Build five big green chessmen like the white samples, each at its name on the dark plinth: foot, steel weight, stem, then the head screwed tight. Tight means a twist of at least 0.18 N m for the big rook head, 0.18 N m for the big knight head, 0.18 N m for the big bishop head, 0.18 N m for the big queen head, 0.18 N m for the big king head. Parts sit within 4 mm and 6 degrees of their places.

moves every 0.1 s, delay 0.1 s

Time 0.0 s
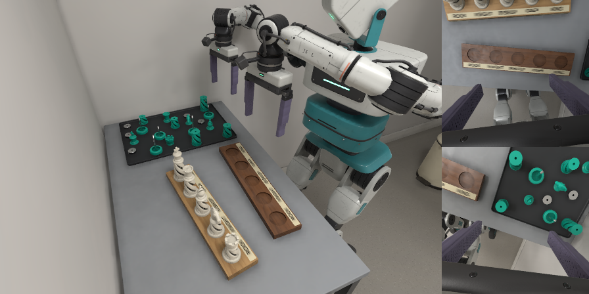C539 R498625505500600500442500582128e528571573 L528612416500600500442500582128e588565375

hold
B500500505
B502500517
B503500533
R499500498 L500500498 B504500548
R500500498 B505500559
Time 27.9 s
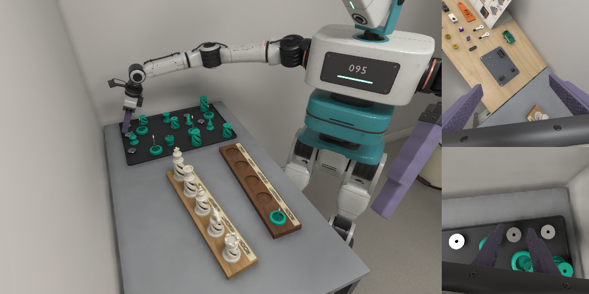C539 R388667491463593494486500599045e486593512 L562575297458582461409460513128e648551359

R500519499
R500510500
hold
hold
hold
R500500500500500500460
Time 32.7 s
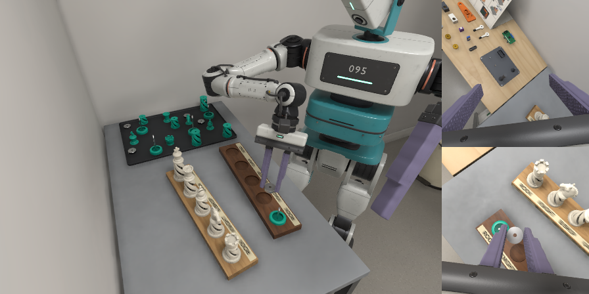C539 R531643380485593467409499541032e492596457 L562575297458582461409460513128e648551359

R516523488
R506525495
R501516499
R500505500
hold
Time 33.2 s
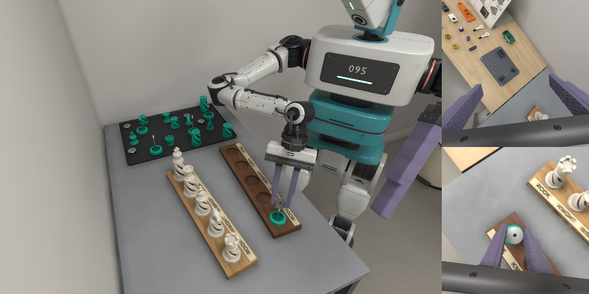C539 R539654374487593465407501537032e497602452 L562575297458582461409460513128e648551359

hold
R500504501500500501500e500497499
R500508501
R500509501
R500511501
R500518500
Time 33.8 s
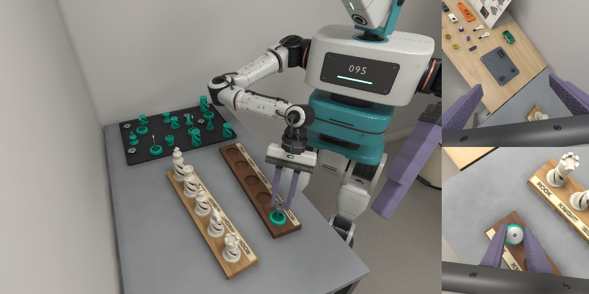C539 R539657374486593465407500537032e497602452 L562575297458582461409460513128e648551359

R500524500
R500524500
R500520500
R500511500
hold
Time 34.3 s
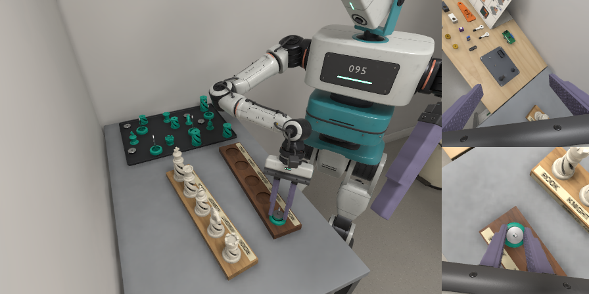C539 R539668374486593465407500537032e498608453 L562575297458582461409460513128e648551359

hold
R500500500500500500514
R500500500500500500513
hold
hold
R500496500
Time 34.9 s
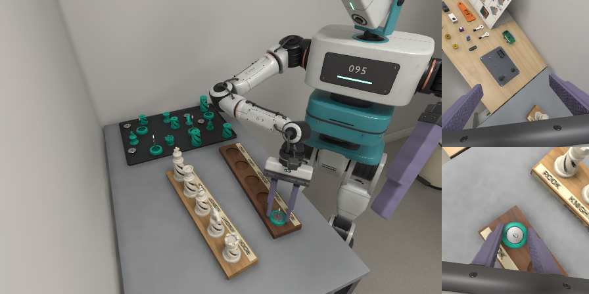C539 R539669374486593465407500537045e498608453 L562575297458582461409460513128e648551359

R499481501
R497466503500501500500
R489466512500502500500
R479475522500504500500e484485521
R471487530500506500500e482489531
